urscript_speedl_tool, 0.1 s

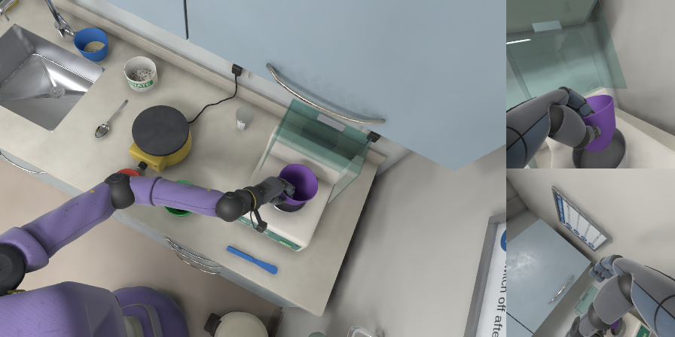R 72 550 -177, -22 -5 97, 98 -2 22, 83, tips 17 -11 104, 26 92 107, 7 92 107. L 205 939 285, 55 84 -1, -55 36 -75, 0, tips 17 -34 105, 26 -48 106, 7 -48 106. Camera 1190, 11 92 36, 99 -12 0

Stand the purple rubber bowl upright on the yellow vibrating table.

speedl(in_tool([0.000, 0.000, 0.000, 0.00, 0.00, 0.00]), a=5) # right
rq_move(0) # right
set_thumb([0.000, 0.000, 0.000]) # right
set_index([0.000, 0.000, 0.000]) # right
set_middle([0.000, 0.000, 0.000]) # right
speedl(in_tool([-0.014, 0.145, -0.076, 0.13, 0.05, 0.03]), a=5) # left
rq_move(254) # left
set_thumb([0.000, 0.000, 0.000]) # left
set_index([0.000, 0.000, 0.000]) # left
set_middle([0.000, 0.000, 0.000]) # left
